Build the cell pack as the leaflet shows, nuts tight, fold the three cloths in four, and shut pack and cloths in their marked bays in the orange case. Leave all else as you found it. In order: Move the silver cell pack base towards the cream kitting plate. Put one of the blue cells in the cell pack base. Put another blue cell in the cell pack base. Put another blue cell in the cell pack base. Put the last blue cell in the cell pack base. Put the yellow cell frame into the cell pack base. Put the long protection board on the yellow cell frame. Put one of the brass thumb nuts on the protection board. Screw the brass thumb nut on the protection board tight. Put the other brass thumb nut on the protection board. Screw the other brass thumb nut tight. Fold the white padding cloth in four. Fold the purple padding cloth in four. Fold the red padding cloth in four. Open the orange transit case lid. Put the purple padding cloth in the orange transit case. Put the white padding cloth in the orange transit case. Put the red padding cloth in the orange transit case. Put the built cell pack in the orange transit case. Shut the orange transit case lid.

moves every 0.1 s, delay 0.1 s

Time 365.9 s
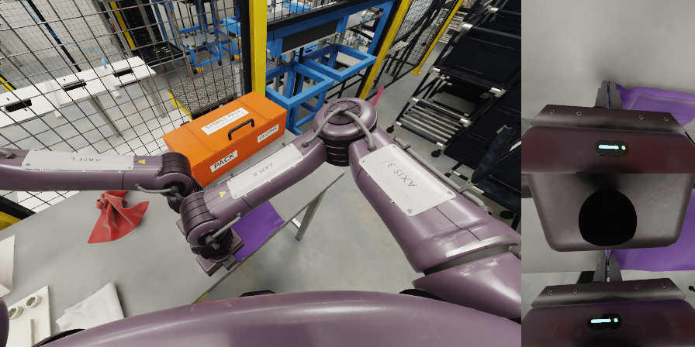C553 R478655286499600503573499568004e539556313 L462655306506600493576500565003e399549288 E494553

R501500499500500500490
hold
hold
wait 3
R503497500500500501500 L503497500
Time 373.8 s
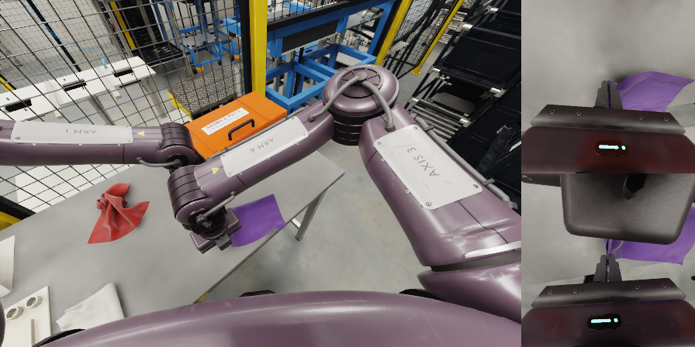C553 R476644296501600507581495558004e538544313 L466644319510599496591493542003e402540290 E494553

hold
hold
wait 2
L501499500
R502499499 L503499500
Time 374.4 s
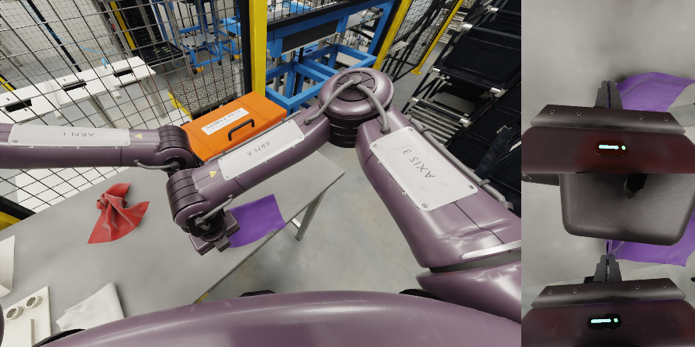C553 R476644296501600507581495558004e538544313 L466644318510599497591493542003e402540289 E494553

L503499500
R502499499
hold
hold
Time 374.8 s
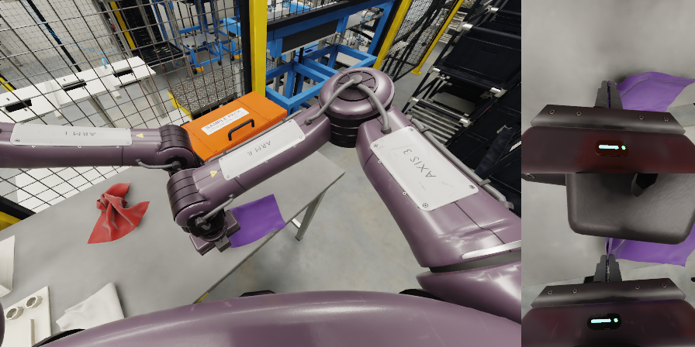C553 R476644296501600507581495558004e538544313 L466644319510599497591493542003e402540290 E494553

R503497500 L503498501
R506494502499501501500 L506495503499500501500
R510490505498502502500 L510490507499501502500
R514487507498502502500 L514487510499501503500
R519485508497503503500 L518485511498501503500
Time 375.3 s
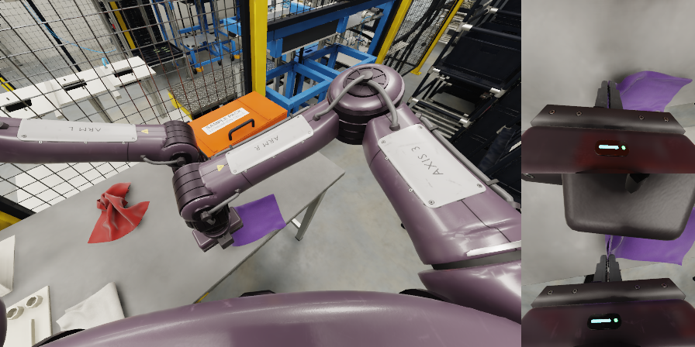C553 R479641298499600506582498557004e545542314 L469641321508600495591495541003e407538293 E494553

R522484509497504503500e534489503 L521484512498502503500
R524485509497505503500 L523485512498502503500
R526489508497505503500 L525488511498502503500
R527493508496505503500 L527492511498501503500
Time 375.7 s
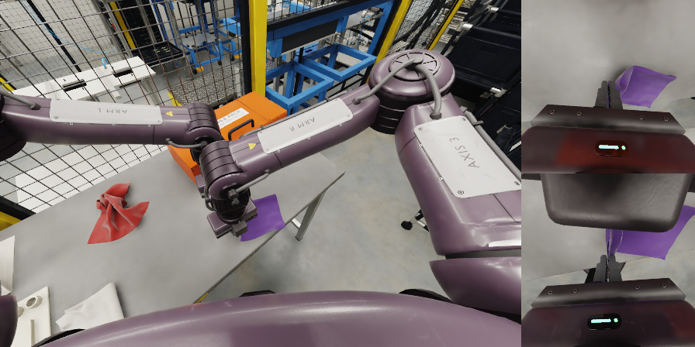C553 R487635302495600502585503552004e557539315 L477636325504600491592500539003e416536297 E494553

R528497509496505503500 L527496510498501504500
R528501509496505503500 L526500510498501504500
R527504509497505503500 L526503511498501503500
R525507508497505502500 L525507510498500503500
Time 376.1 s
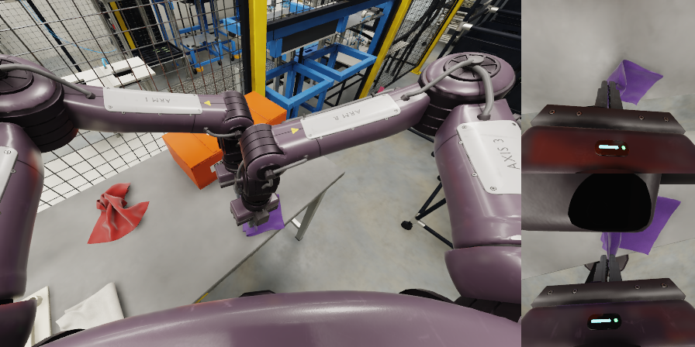C553 R500634307489599497589511544004e578541312 L490634331498599487593507537003e435537303 E494553

R524511508497504502500e528507492 L523510509498500503500
R523514507497503502500e526507491 L521513508499500502500
R521516507497503502500e521508492 L520515508499500502500
R519519506497502502500 L519518508499500503500
